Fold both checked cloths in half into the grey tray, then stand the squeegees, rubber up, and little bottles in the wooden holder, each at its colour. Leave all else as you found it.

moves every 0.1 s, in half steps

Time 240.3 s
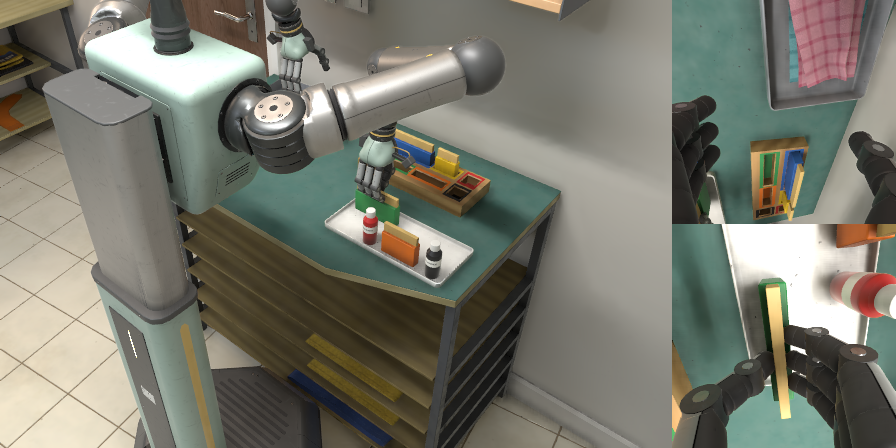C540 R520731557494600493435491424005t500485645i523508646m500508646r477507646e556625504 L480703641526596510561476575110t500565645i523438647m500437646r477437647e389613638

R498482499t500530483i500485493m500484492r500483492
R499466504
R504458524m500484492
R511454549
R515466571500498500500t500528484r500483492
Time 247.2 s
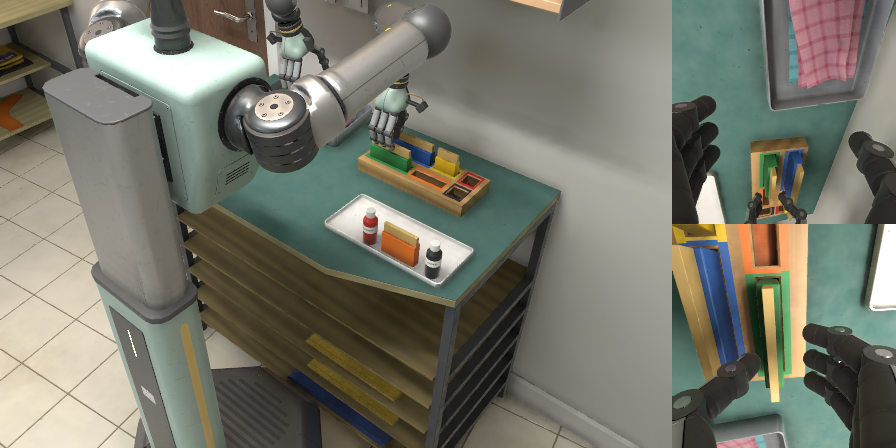C540 R530722601494600494439492421038t500470645i523526647m500526646r477525646e538624537 L479703641526596509561476575110t500565645i523438647m500437646r477437647e389613638

R486466425500502500500t500488500i500512500m500512500r500513500
R483486405i500510500m500510500r500510500
R482496401500502500500
R479496400t500498500e539490429
R480498402498502501500
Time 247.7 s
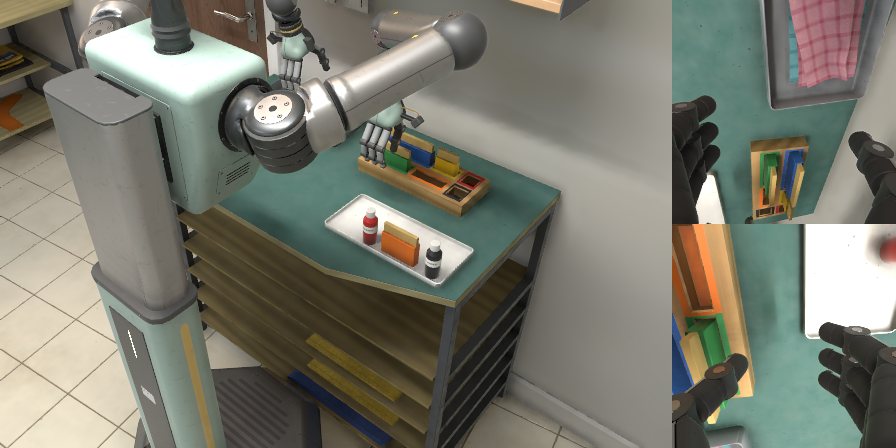C540 R525718576495600494438492422059t500460645i523537647m500537646r477537646e550619517 L480703641526596509561476575110t500565645i523438647m500437646r477437647e389613638

R480498402
R480496402498502501500
R480496402
R480496402e519498431
R480496402500502500500e509478431
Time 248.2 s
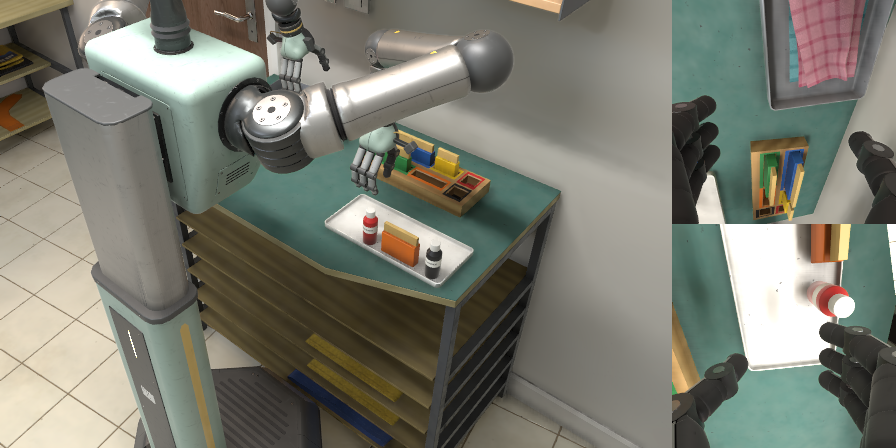C540 R519718549495600494436492423059t500460645i523537647m500537646r477537646e557619496 L480703641526596509561476575110t500565645i523438647m500437646r477437647e389613638

R481500412e505480441
R482504424
R488510449
R495514472498500501500
R497510488
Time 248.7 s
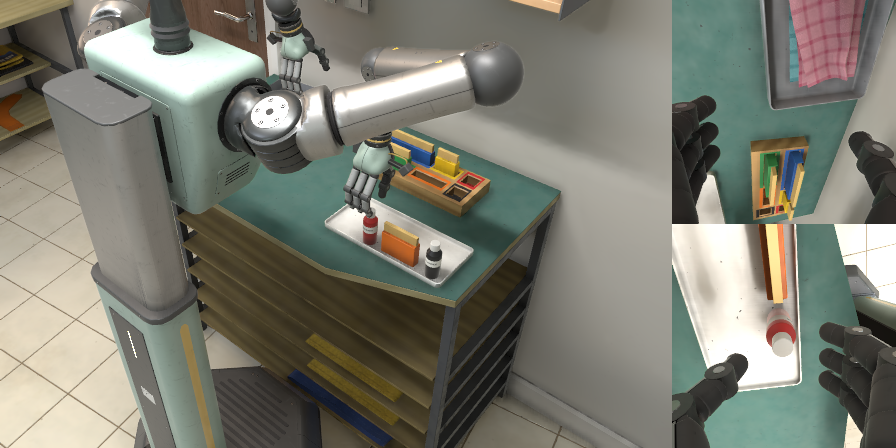C540 R516720534495600494436492424059t500460645i523537647m500537646r477537646e558618484 L480703641526596510561476575110t500565645i523438647m500437646r477437647e389613638

hold
R498500499
hold
hold
hold
R498498501
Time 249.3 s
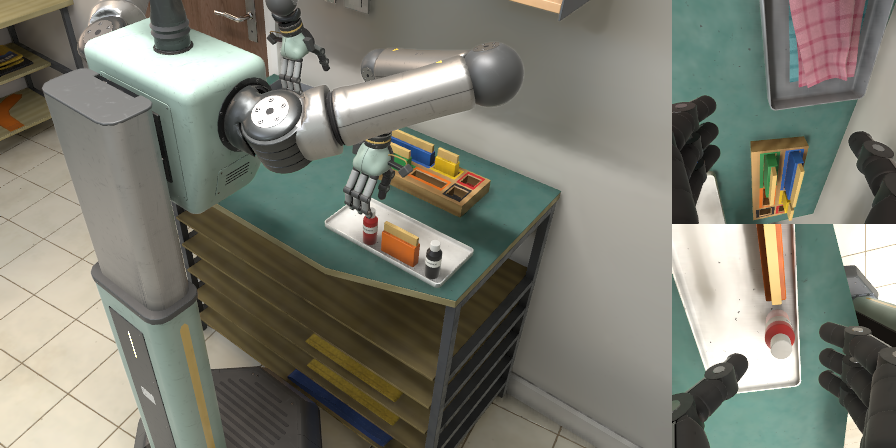C540 R516720534494600494436492424059t500460645i523537647m500537646r477537646e558619484 L480703641526596510561476575110t500565645i523438647m500437646r477437647e389613638

hold
hold
hold
R498518499500502500500t500503500i500497500m500497500r500497500
R495538497t500507500i500493500m500493500r500493500
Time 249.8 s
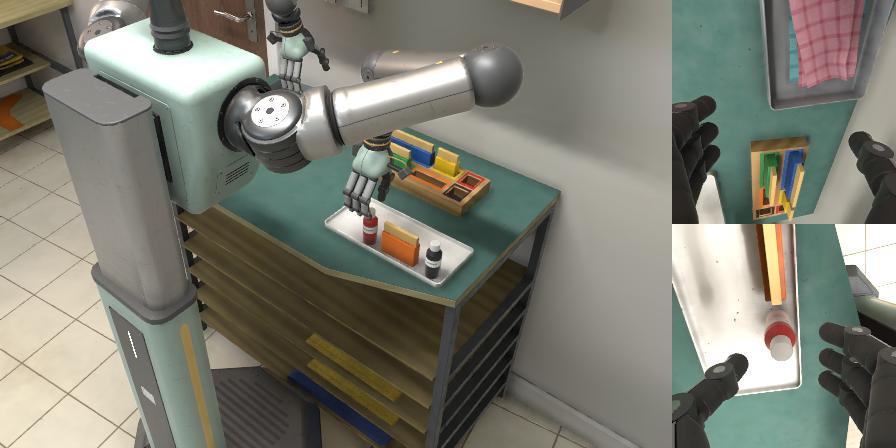C540 R515723534494600493435491424057t500461645i523536647m500536646r477536646e559619485 L479703641526596510561476575110t500565645i523438647m500437646r477437647e389613638

R498550499t500510500i500490500m500490500r500490500
R500552500t500512500i500488500m500488500r500488500
R499548498t500512500i500488500m500488500r500488500
R498536499499500498500t500511500i500495500m500495500r500495500e503516518
R497518497t500505500i500495500m500496500r500496500e501506512
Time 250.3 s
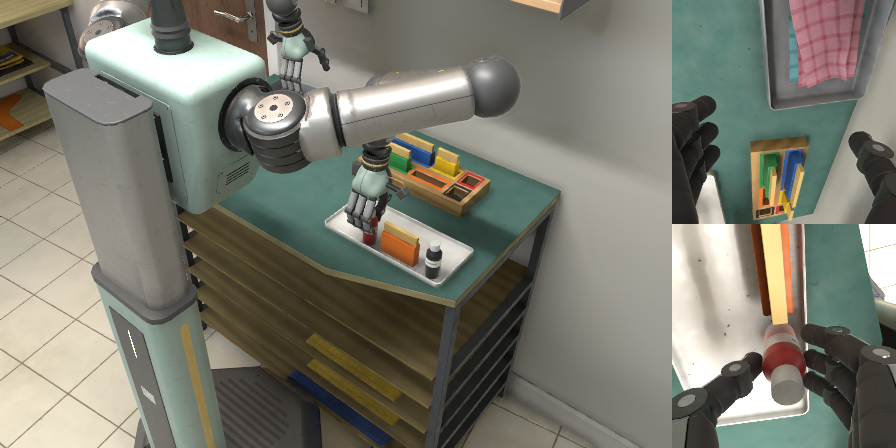C540 R515735534495600493435491424031t500475645i523522647m500524647r477522646e560627490 L480703641526596510561476575110t500565645i523438647m500437646r477437647e389613638

Rt500504498i500498499e501502504
Rt500514495i500492498m500490498r500492498
Rt500524490i500487496m500484495r500488496
Rt500524490i500488496m500483495r500488496
Ri500491497m500479493r500491497
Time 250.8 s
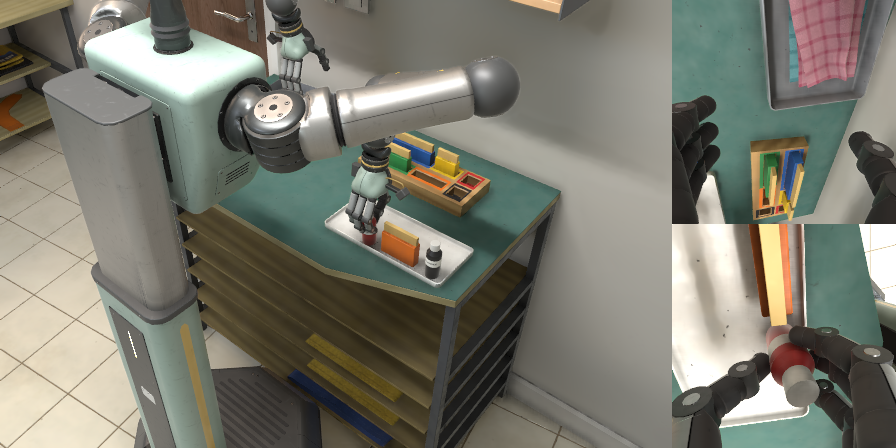C540 R515735534495600493435491424027t500482643i523513644m500527647r477512643e560627490 L480703641526596510561476575110t500565645i523438647m500437646r477437647e389613638

Rt500516493i500494498m500478493r500496499
Rt500513496i500495499m500482496r500500501
Rt500510497i500497500m500483496r500503502
Rt500508498i500498500m500484496r500504502
R499498498t500506499i500499500m500486497r500504502
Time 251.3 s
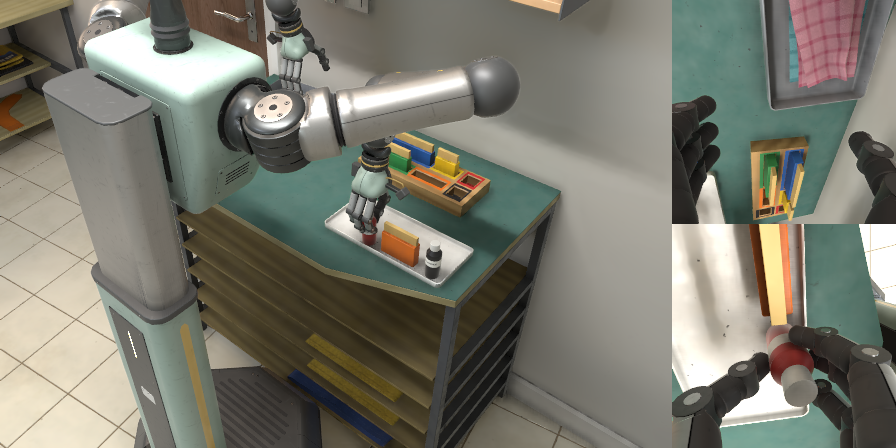C540 R515735534495600493435491424028t500481643i523513645m500526648r477511644e560627490 L480703641526596510561476575110t500565645i523438647m500437646r477437647e389613638

R499484498t500504499i500501500m500488497r500504501
R502468501t500503499i500502500r500504501
R516452514t500502500i500503501m500490498r500504501
R534448526t500502500i500504501
R555462541i500502501m500489497e495476495
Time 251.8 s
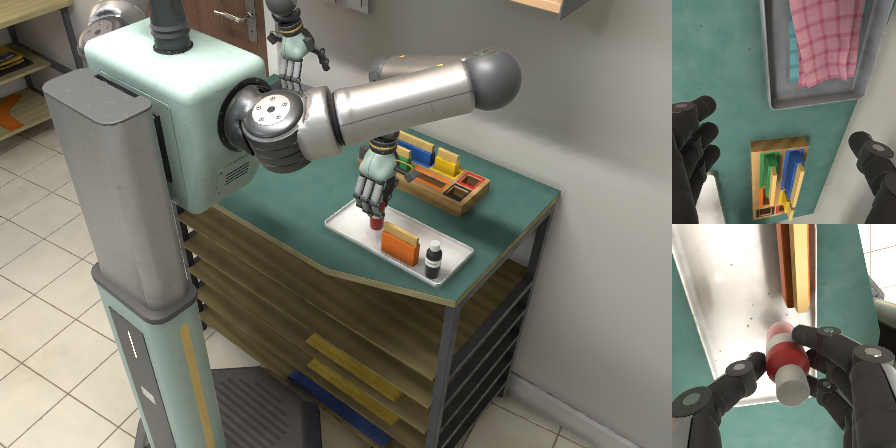C540 R519726538495600493435492424029t500478645i523515646m500525648r477516646e559622487 L479703641526596510561476575110t500565645i523438647m500437646r477437647e389613638

R570484552501500502500t500503499m500490497e494486510
R578492558m500492498r500501500
R578496558
R575498556m500492498
R575496556t500505498m500491498
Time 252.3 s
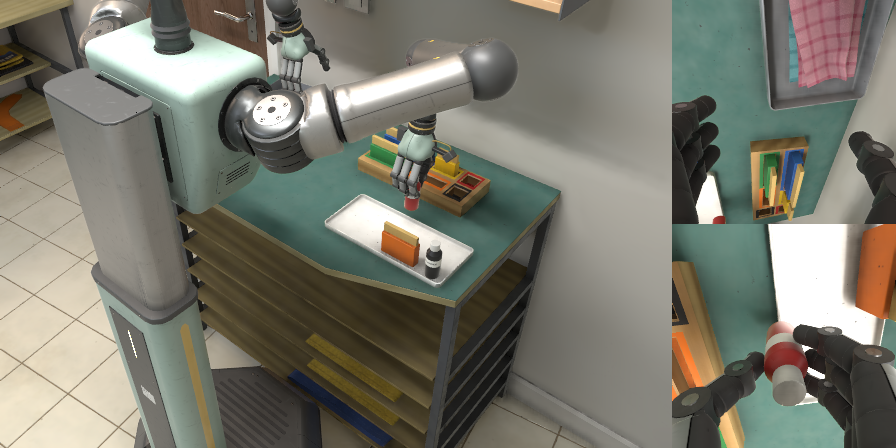C540 R543724555494600493435491424030t500477645i523516646m500523647r477517646e558621492 L480703641526596510561476575110t500565645i523438647m500437646r477437647e389613638

R575496556t500506498r500499500e489500551
R576496558t500507498i500498500m500490498r500498500e486498556
R573496557t500508498i500498499m500489497e483500560
R575496556
R578496558m500491498
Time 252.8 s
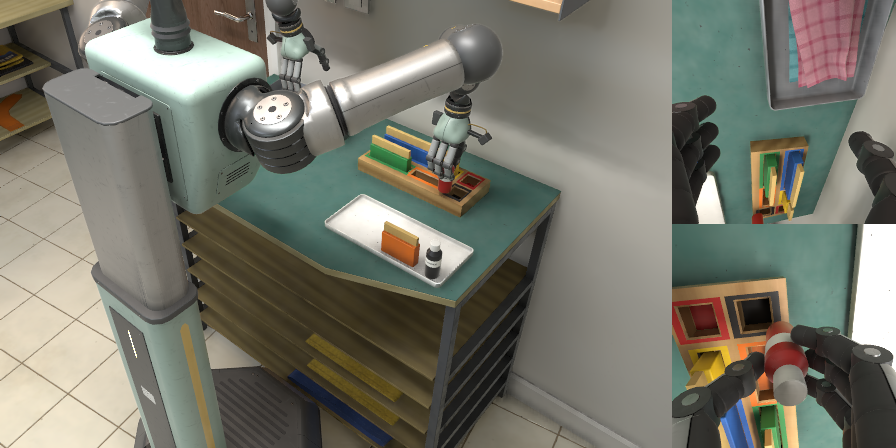C540 R564724571494600493436491424029t500477645i523514645m500523647r477515646e555621507 L480703641526596510561476575110t500565645i523438647m500437646r477437647e389613638

R575498556502498499500t500506498
R568498552r500501500
R557498543t500505499i500501501
R541502528t500504499m500491497
R526504518
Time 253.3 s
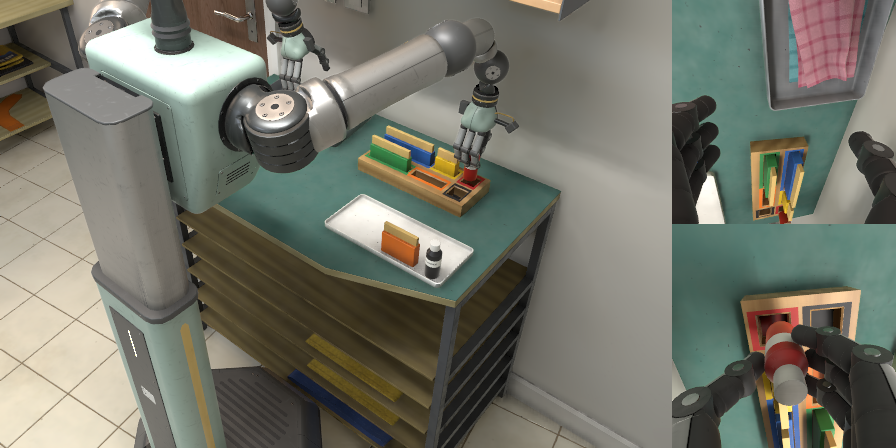C540 R580724583494600493436491423029t500477645i523515646m500523647r477516646e548627525 L480703641526596510561476575110t500565645i523438647m500437646r477437647e389613638

R510504506i500501500m500492498
R502500499
hold
Rm500491497
hold
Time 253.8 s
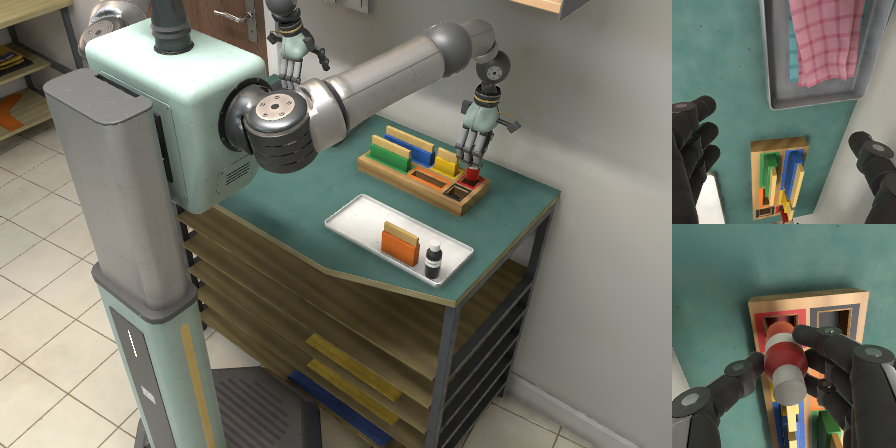C540 R582725583494600494436491423029t500477645i523516646m500523647r477516646e546628527 L480703641526596510561476575110t500565645i523438647m500437646r477437647e389613638

Rt500506498i500499500m500490497
R497498497
R497496495t500507498
hold
R497498497
hold
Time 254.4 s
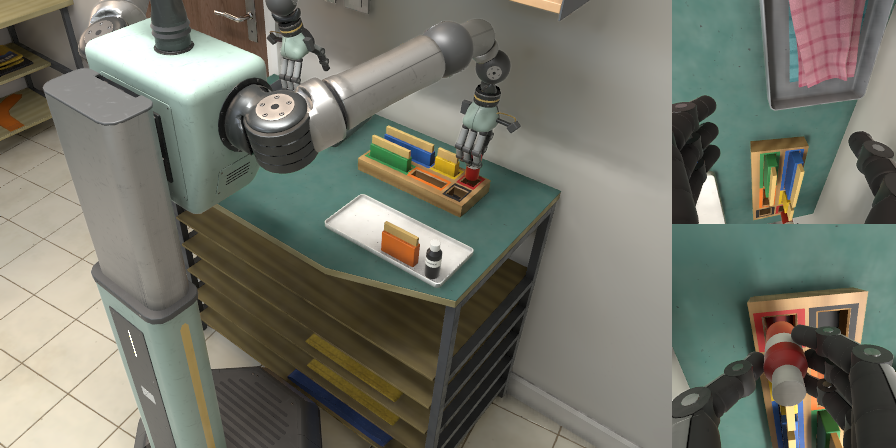C540 R581725583494600494436491423029t500477645i523515646m500523647r477516646e547628526 L480703641526596510561476575110t500565645i523438647m500437646r477437647e389613638

hold
R497500497499500498500
R495504497
R495508497499500498500
R497510495499500498500
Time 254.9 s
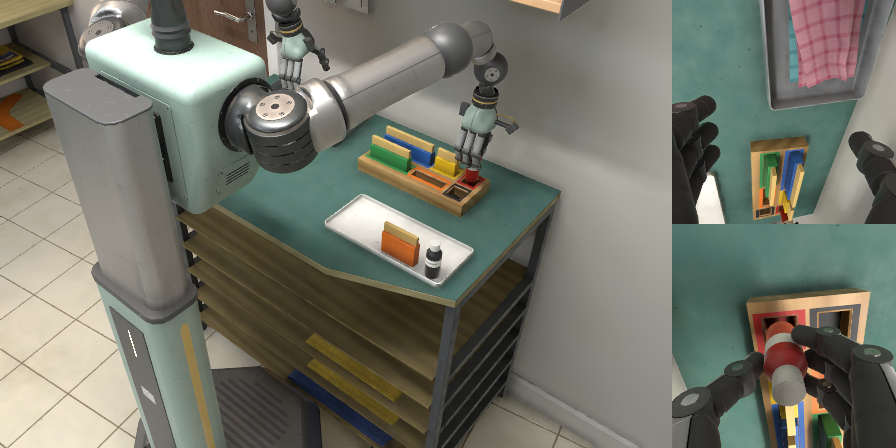C540 R581726583495600493436492424029t500477645i523515646m500523647r477516646e547628527 L480703641526596510561476575110t500565645i523438647m500437646r477437647e389613638

R497510497
R497508497
R497508497
R497508497
R499510496
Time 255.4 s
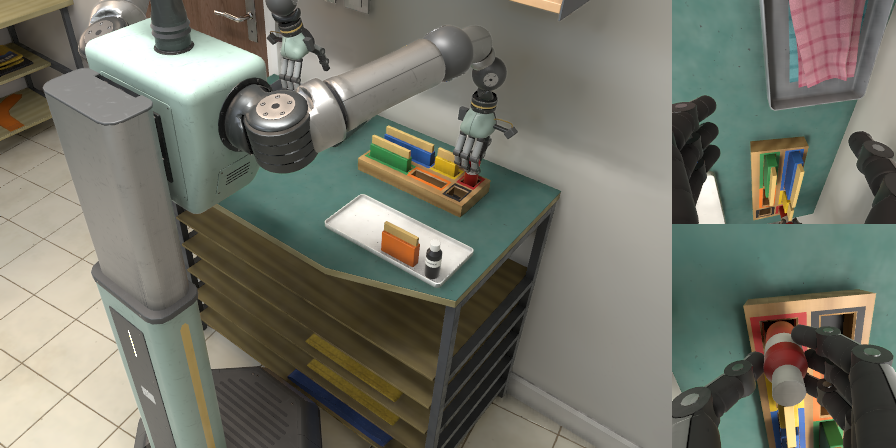C540 R581729583496600493436492423029t500477645i523515646m500523647r477516646e547630527 L480703641526596510561476575110t500565645i523438647m500437646r477437647e389613638

R499508498e500518506
R497508497e496520509
R497510497e500516506
R499510496e496516509
R499508498
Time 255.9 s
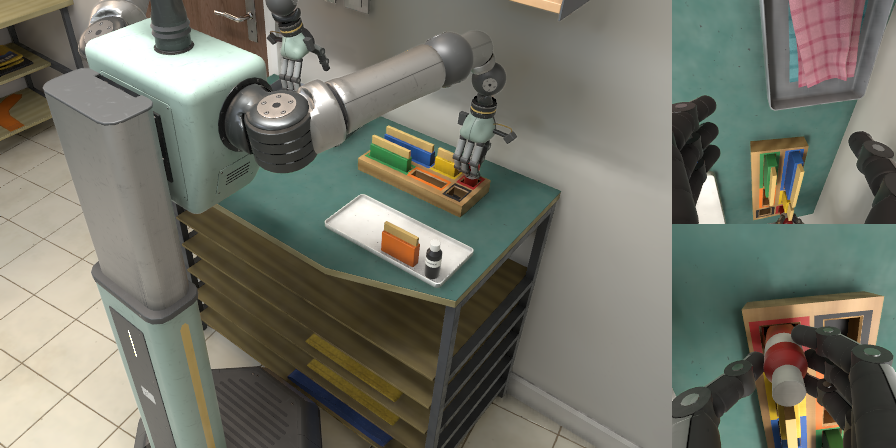C540 R581732583496600493436492423029t500477645i523515646m500523647r477516646e547633527 L480703641526596510561476575110t500565645i523438647m500437646r477437647e389613638

R498508499
R497508497
R497506497
hold
hold
hold
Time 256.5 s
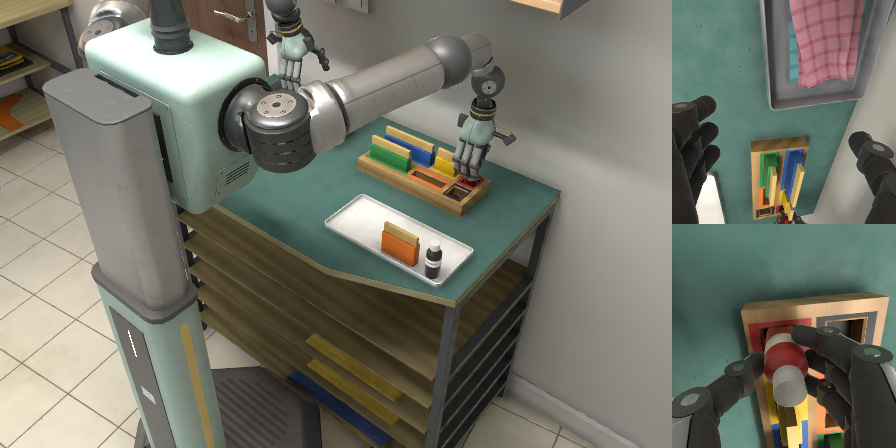C540 R581734583496600493436492424029t500477645i523515646m500523647r477516646e547634527 L479703641526596510561476575110t500565645i523438647m500437646r477437647e389613638

Rt500503499m500495499
Rt500499500m500499500
Ri500501500m500501500r500501500
Rt500499500
Rt500499500i500502500m500501500r500502500
Rt500498500i500502500m500501500r500502500
Rt500494500i500506500m500505500r500506500
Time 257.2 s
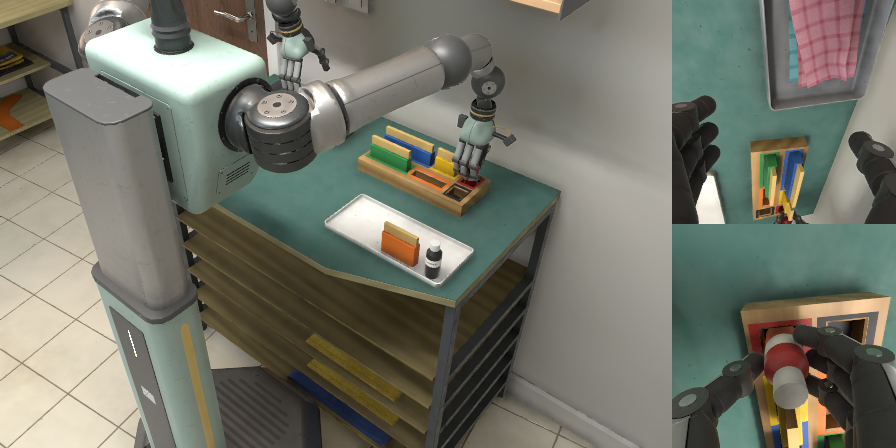C540 R581734583496600493436492423033t500475645i523517646m500525647r477518646e547634527 L480703641526596509561476575110t500565645i523438647m500437646r477437647e389613638

R497494497t500491500i500512501m500507500r500511501
R497478497t500490500i500515501m500509500r500514501
R497458497t500489500i500515501m500510500r500515501
R496434493i500511500m500507499r500511500
R493418481t500495500i500507500m500504499
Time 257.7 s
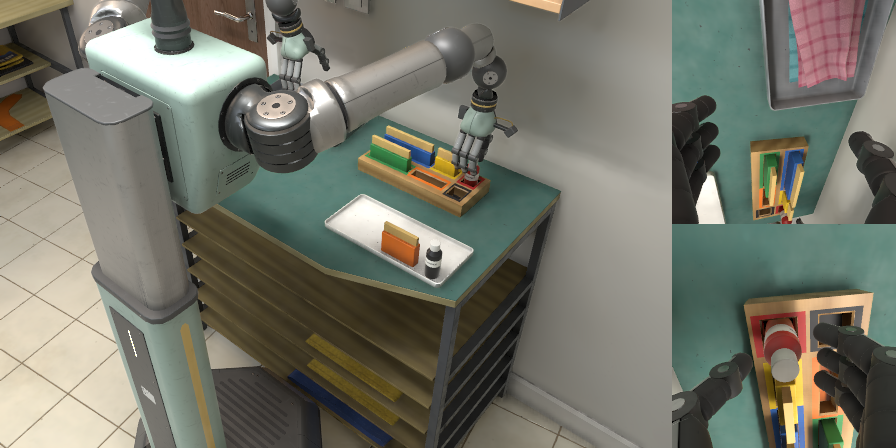C540 R581728583496600493436492423054t500464645i523532647m500536647r477533647e548629525 L480703641526596510561476575110t500565645i523438647m500437646r477437647e389613638

R481432451
R466456420
R461482403
R460496399
R458502399e524494403
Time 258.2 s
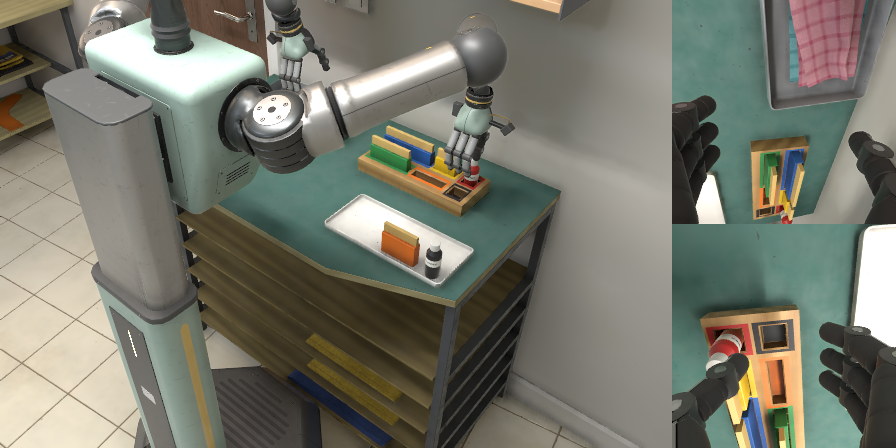C540 R572715562496600494436493424059t500461645i523537647m500538646r477537647e557619499 L480703641526596510561476575110t500565645i523438647m500437646r477437647e389613638

R459504401e516496405
R457504400
R457502400
R458502399
R458502399
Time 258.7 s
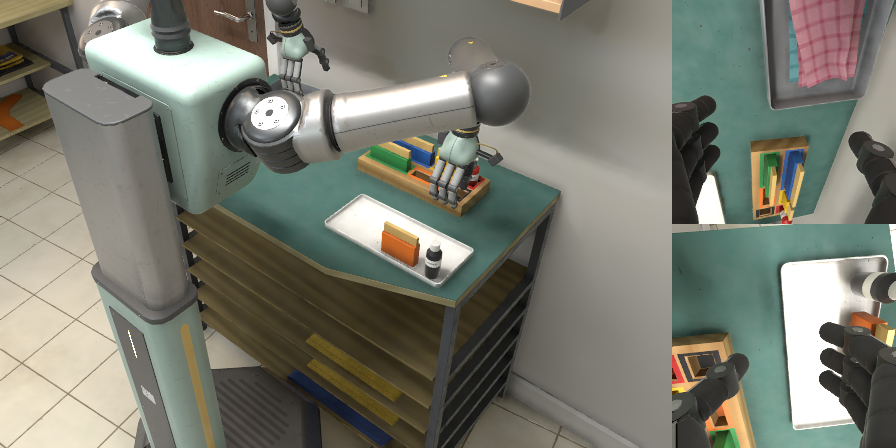C540 R561716535496600494436493423059t500461645i523537647m500538646r477537647e559621470 L480703641526596509561476575110t500565645i523438647m500437646r477437647e389613638

R458502399499502502500e490522408
R460504403e484526411
R461506407e481534412
R466506420e478524425
R475512447e484516457
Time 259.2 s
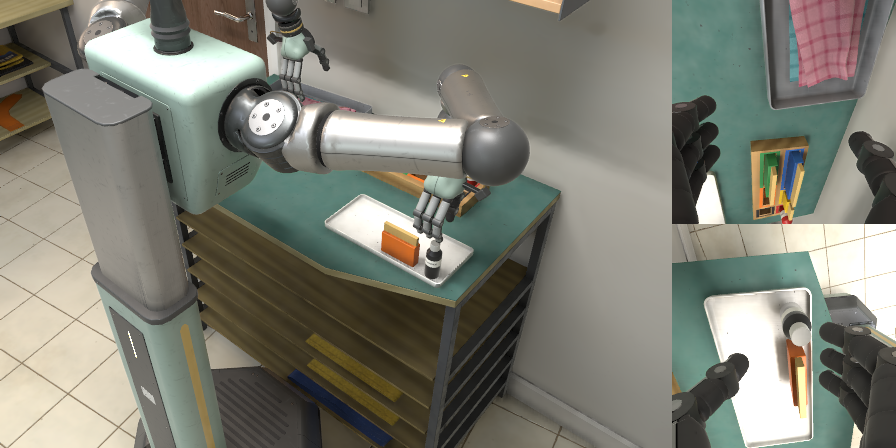C540 R550718510495600494435493424059t500461645i523537647m500538646r477537647e553629444 L480703641526596510561476575110t500565645i523438647m500437646r477437647e389613638

R486518471e493512481
R493512488
R497502497
hold
hold
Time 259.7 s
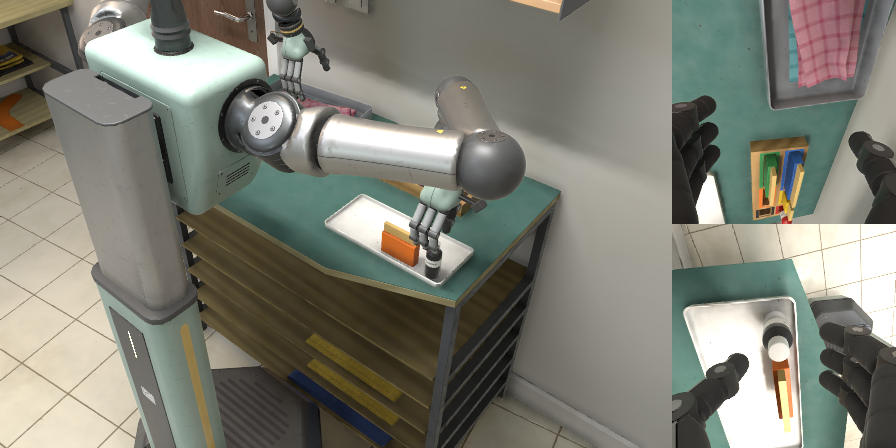C540 R549721506495600494435492424059t500461645i523537647m500538646r477537647e552632441 L480703641526596510561476575110t500565645i523438647m500437646r477437647e390613638

R496516501t500502500i500498500m500498500r500498500
R497534505t500505500i500495500m500495500r500495500
R499546504498498501500t500509500i500491500m500491500r500491500
R500552500t500511500i500489500m500489500r500489500e510514516
R499546498500500500500t500512500i500488500m500488500r500488500e507524511
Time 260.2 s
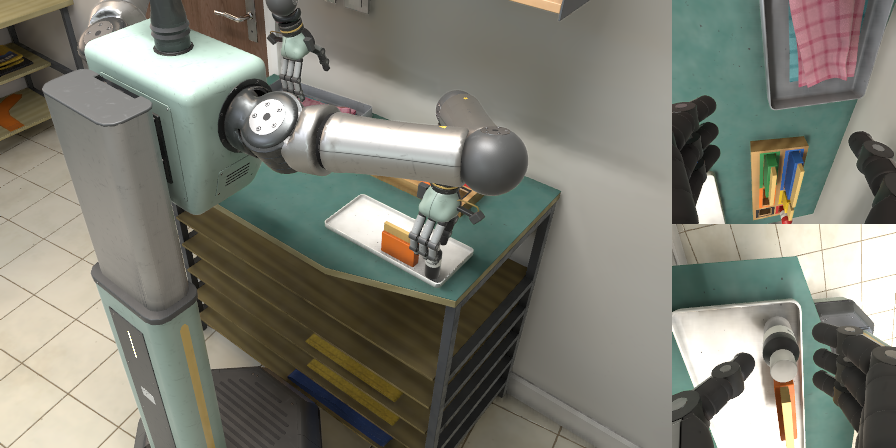C540 R549730507494600493436491424045t500468645i523530647m500531647r477530647e554633444 L480703641526596510561476575110t500565645i523438647m500437646r477437647e389613638

R498534499t500511500i500493500m500489500r500489500e505522505
R498518499t500508498i500496499m500496499r500496499e503510505
Rt500518493i500490497m500491497r500491497
Rt500526488i500486495m500486495r500488495
Ri500487496m500484495r500488496
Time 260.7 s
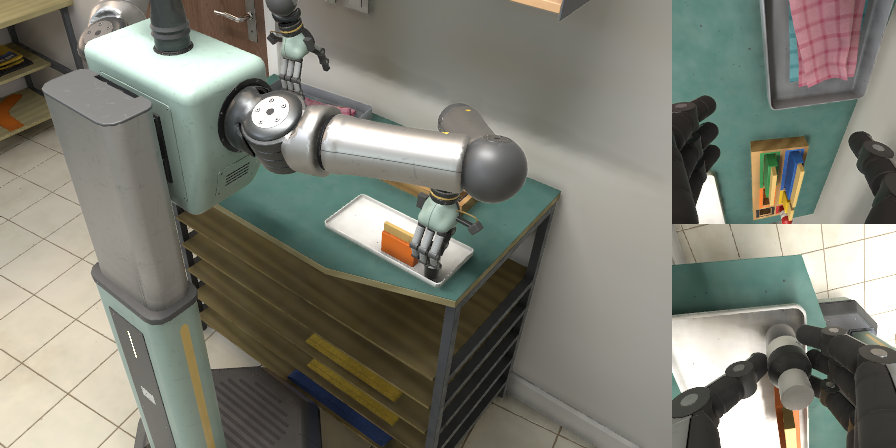C540 R549735507494600493436491424028t500481643i523516644m500526646r477516644e554636445 L480703641526596510561476575110t500565645i523438647m500437646r477437647e389613638

Rt500521492i500491498m500478494r500491498
Rt500517493m500474492
Rt500515494i500498500
Rt500512496i500501501m500482496r500495499
Rt500510497i500503501m500484496r500498499
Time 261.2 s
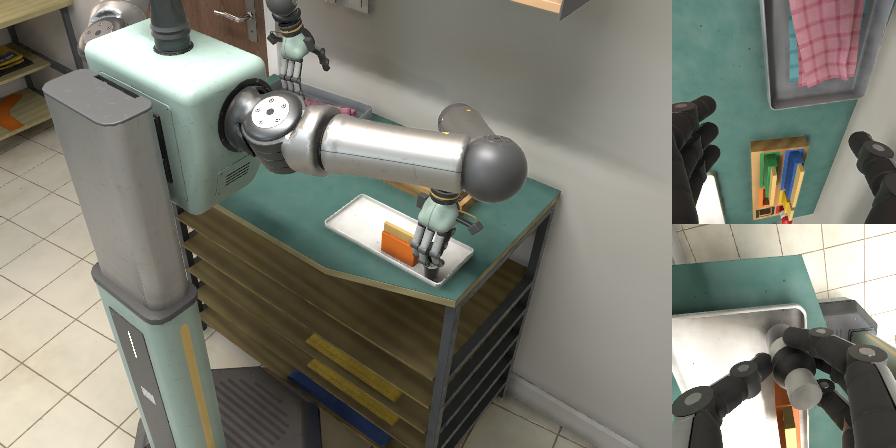C540 R549735507494600493436491424027t500483643i523508643m500528647r477513644e554636445 L480703641526596510561476575110t500565645i523438647m500437646r477437647e389613638

Rt500508498i500504502m500486497r500499500
R498496499t500504499i500505501m500487497r500501500
R498480499t500503499i500505501m500488497r500502500
R500462506502502499500t500503499i500504501m500489498r500503501
R505450528502508499500t500504499i500502501m500486497r500501501
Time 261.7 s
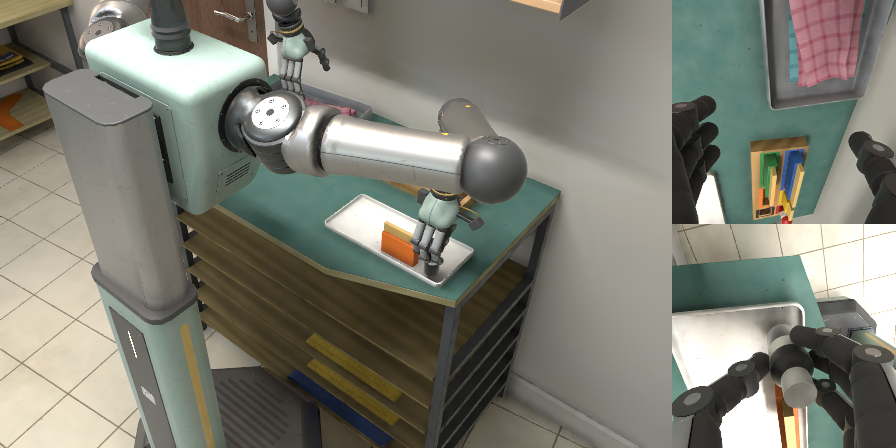C540 R549731507494600494435491424029t500480644i523514645m500527647r477515645e554636444 L480703641526596510561476575110t500565645i523438647m500437646r477437647e390613638

R514448552500516500500t500505499i500500501m500485497
R525466578498524501500t500506498i500499500r500499500
R532484597500530500500t500507498m500488497e523458600
R531496601500530500500t500506498m500490497
R531496599502532499500t500505499i500501500m500491498r500501500
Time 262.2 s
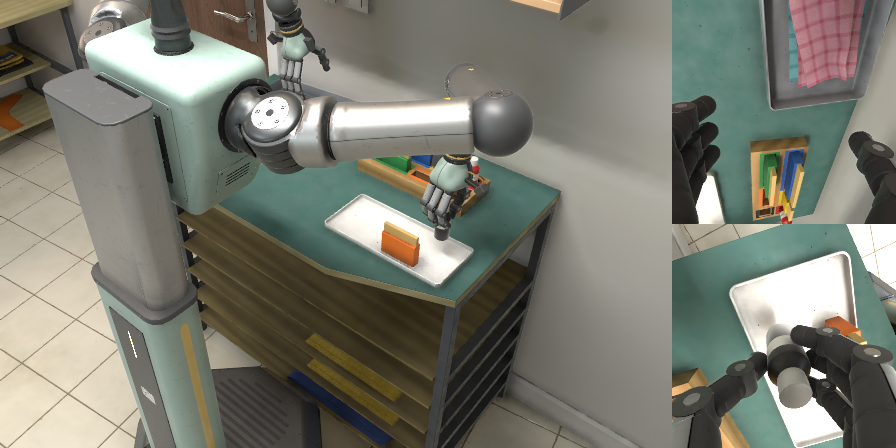C540 R557724529493600494420491441029t500479645i523514645m500525647r477515645e559626464 L480703641526596510561476575110t500565645i523438647m500437646r477437647e390613638

R530496597502532499500t500504499
R533494599502532499500
R533496599499530498500t500504499m500492498r500501501
R533496599499530498500i500501501
R529498594502530499500m500491498e486502595
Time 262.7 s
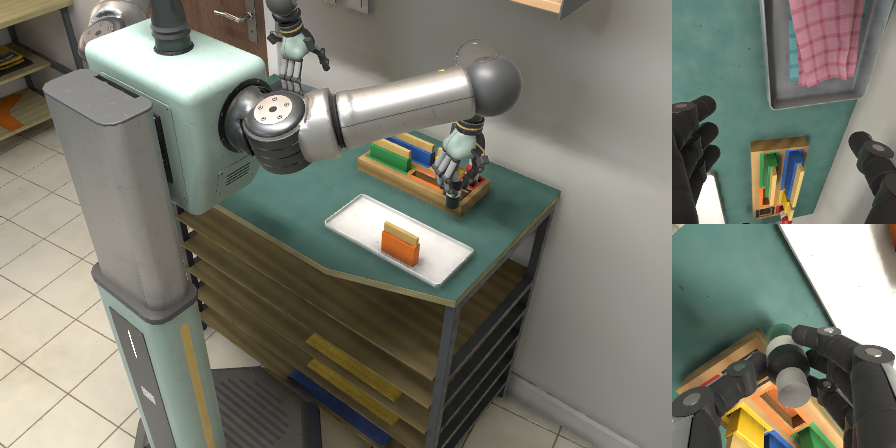C540 R567724557491600496406491467029t500478645i523516645m500525647r477516646e559626491 L480703641526596510561476575110t500565645i523438647m500437646r477437647e389613638

R525498578502526499500t500504499m500492498
R518502553501518498500t500503499r500501500
R509506533501510498500i500501500m500493498
R504504514
R501500502502502499500t500503499r500501500
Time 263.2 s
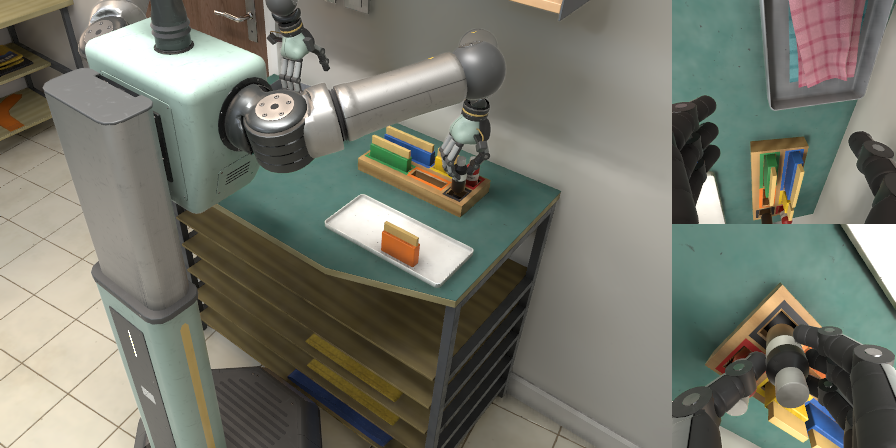C540 R571725571491600498402491482030t500477645i523517646m500524647r477517646e557627505 L480703641526596510561476575110t500565645i523438647m500437646r477437647e389613638

Rt500504499m500492498
Rt500506499i500499500m500491498r500499500
Rt500507498
R497502497498500501500
R497506497t500506498m500492498
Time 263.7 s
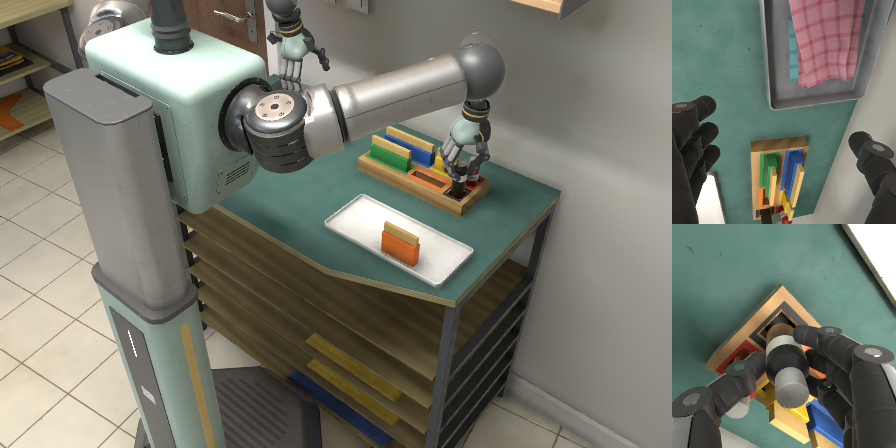C540 R571725571491600498402491482029t500478645i523516646m500524647r477517646e557627505 L480703641526596510561476575110t500565645i523438647m500437646r477437647e389613638

R497508497498500501500t500505499m500493498
R498508499t500504499r500501500
R498508499t500503499i500501500
R499506498m500494499
R499508498
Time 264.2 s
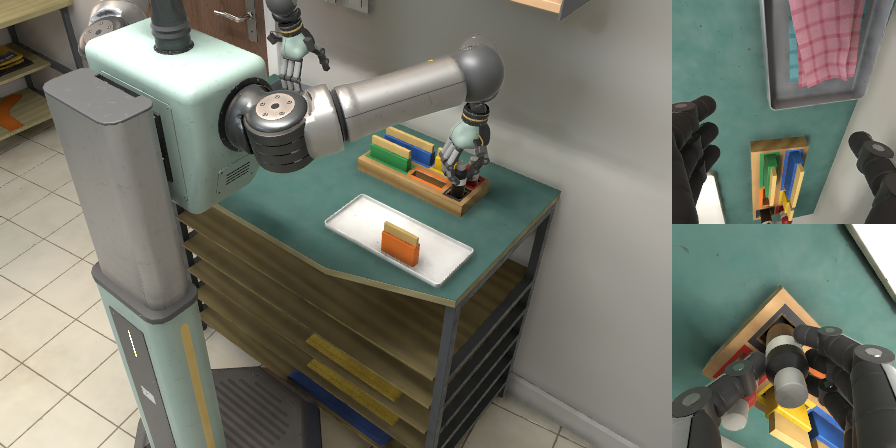C540 R571728570491600497402490483030t500477645i523517646m500524647r477517646e557629506 L480703641526596510561476575110t500565645i523438647m500437646r477437647e389613638

R498508499t500504499m500492498
R497508497t500505499
R498508499i500499500r500499500
R498508499
R498508499m500493498
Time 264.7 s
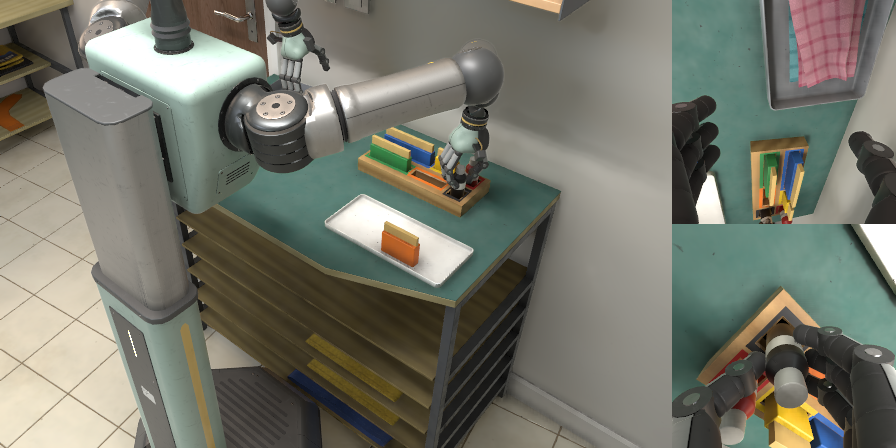C540 R571731570491600497402490483030t500477646i523516646m500524647r477517646e557631506 L480703641526596510561476575110t500565645i523438647m500437646r477437647e389613638

R499508498
R499508498t500504499i500501500r500501500
R498508499t500503499m500494499
R498506499
R498502499m500495499r500501500
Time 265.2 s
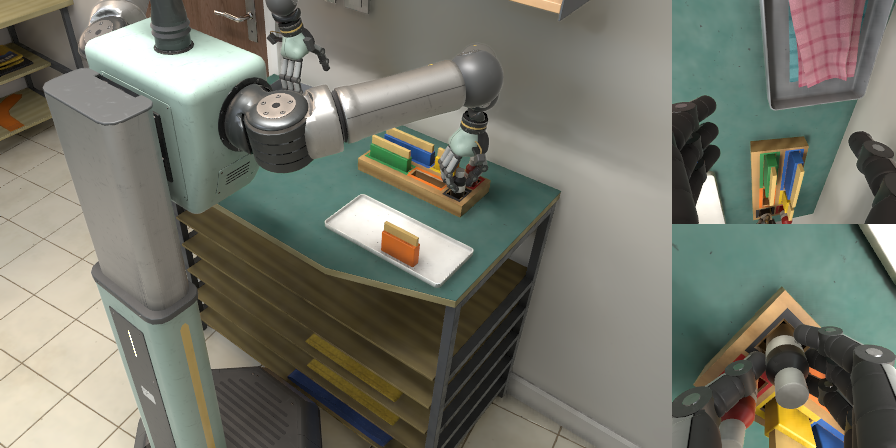C540 R571733570491600497402490483030t500477645i523517646m500524647r477518646e557632507 L480703641526596510561476575110t500565645i523438647m500437646r477437647e389613638

Rm500494498
Rt500504499m500492498
Rt500506499i500499500r500499500
Rt500505499m500494499
Rt500501500m500498500
Rt500499500i500501500m500501500r500501500
Ri500502500r500502500
Rt500498500m500501500
Rt500498500i500502500m500501500r500503500
Rt500496500i500504500m500503500r500504500
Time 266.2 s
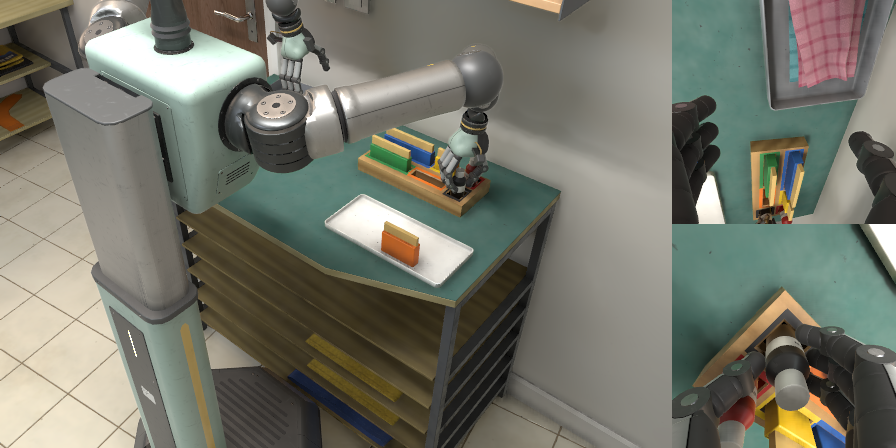C540 R571734571491600497402490483034t500475646i523519646m500526647r477520646e557632507 L480703641526596510561476575110t500565645i523438647m500437646r477437647e389613638

Rt500494499i500509500m500506499r500508500
R499496496t500491499i500512500m500508499r500511500
R499482496i500510500
R498464499t500495500m500503500r500506500
R493444496500498500500t500498500i500503500m500499500
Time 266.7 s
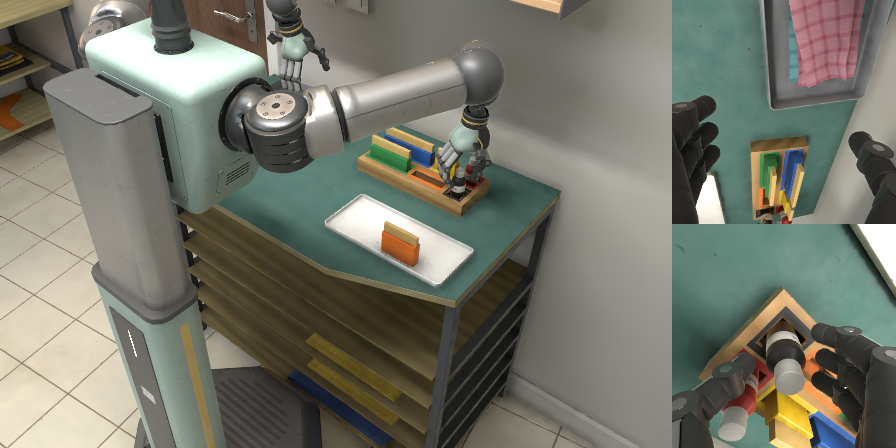C540 R571729570491600497402490482050t500467645i523531646m500534647r477531646e557630506 L480703641526596510561476575110t500565645i523438647m500437646r477437647e389613638

R486430485500494500500
R469436463500486500500
R453456440500478500500e508468444
R445480428500472500500
R442496422500470500500
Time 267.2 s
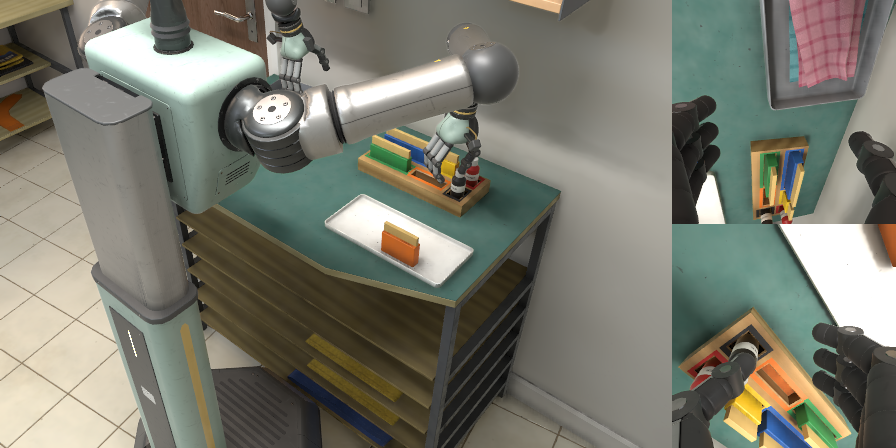C540 R562717559492600496406491467049t500466645i523531646m500532647r477531646e559622491 L479703641526596509561476575110t500565645i523438647m500437646r477437647e389613638

R440504425498470501500
R438506423498470501500
R440506423500470500500e501502442
R439504421501470502500
R438504422499470502500
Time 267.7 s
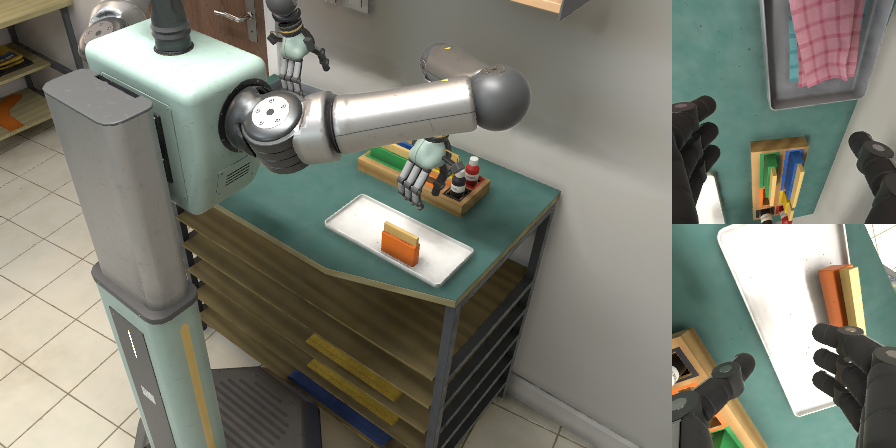C540 R544719536493600494421491439049t500466645i523531646m500532647r477531646e559623473 L480703641526596509561476575110t500565645i523438647m500437646r477437647e389613638

R440506425500470500500
R447508433500472500500
R453510442498478501500
R469514463498486501500e500504484
R482516480501492502500
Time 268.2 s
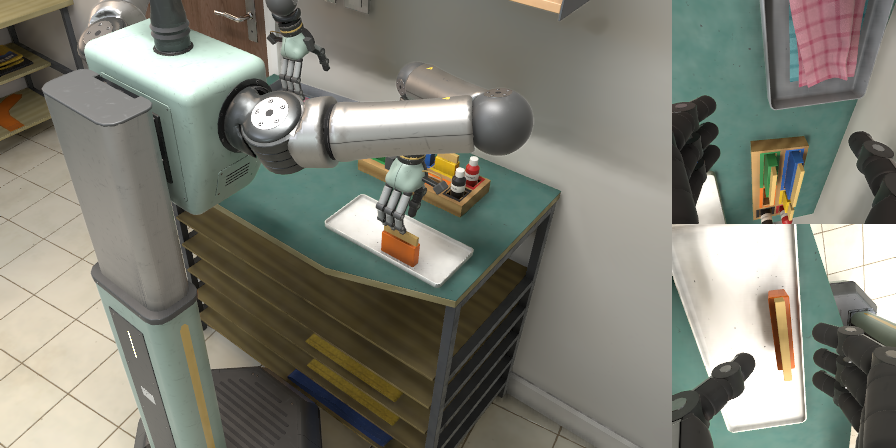C540 R532721522495600493434491425049t500466645i523531646m500532647r477531646e558626462 L480703641526596510561476575110t500565645i523438647m500437646r477437647e389613638

R492510492
hold
hold
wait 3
R500500500
hold
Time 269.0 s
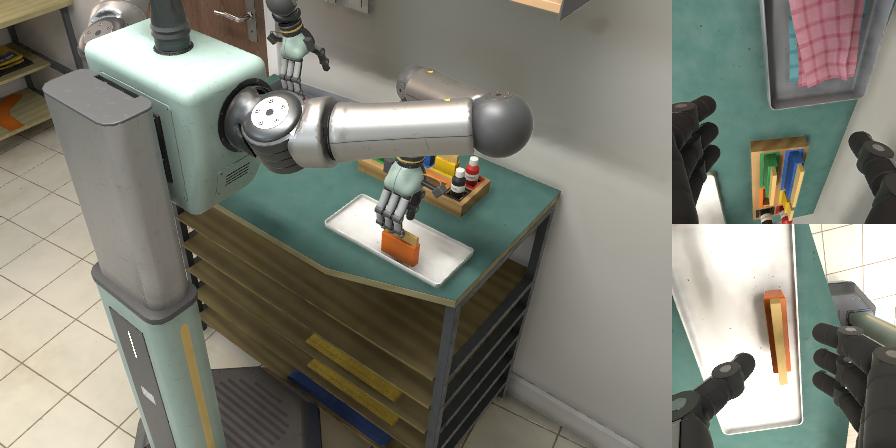C540 R532723521494600493435491424049t500466645i523531646m500532647r477531646e558627461 L480703641526596510561476575110t500565645i523438647m500437646r477437647e389613638

hold
hold
R498512499499498498500t500503500i500497500m500497500r500497500
R498528499t500505500i500496500m500495500r500495500
R498532499i500496500m500495500
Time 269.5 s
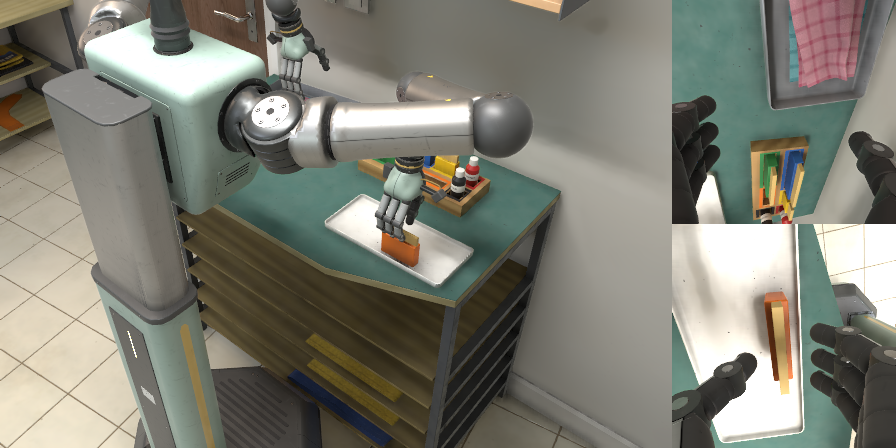C540 R532727521495600493436491424043t500469645i523529646m500529647r477529646e559628462 L480703641526596510561476575110t500565645i523438647m500437646r477437647e389613638

R498528499t500505500i500495500m500495500r500495500
R498514499t500505500i500496500m500495500r500495500
Rt500505500i500496500m500495500
R498498499t500505500i500496500m500495500r500496500
Rt500505500i500496500m500495500r500496500
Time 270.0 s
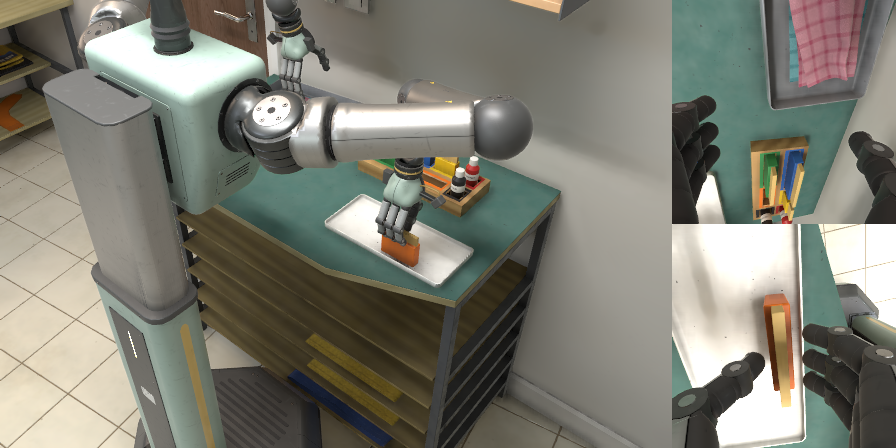C540 R532730521495600493436491424030t500475645i523523646m500522647r477522646e559630463 L480703641526596510561476575110t500565645i523438647m500437646r477437647e389613638

Rt500505500i500496500m500495500r500496500
Rt500505500i500496500m500495500r500496500
Rt500505500i500496500m500495500r500496500
Rt500505500i500496500m500495500r500496500
Rt500505500i500496500m500495500r500496500
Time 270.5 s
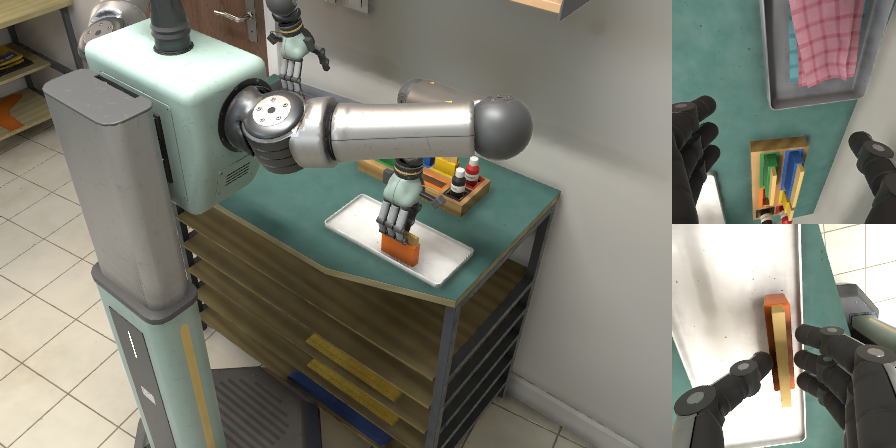C540 R532730521495600493436491424017t500481645i523518646m500516647r477517646e559630463 L480703641526596510561476575110t500565645i523438647m500437646r477437647e389613638

Rt500505500i500496500m500495500r500496500
Rt500505500i500496500m500495500r500496500
Rt500505500i500496500m500495500r500496500
Rt500505500i500496500m500495500r500496500
Rt500499500i500496500m500499500r500496500
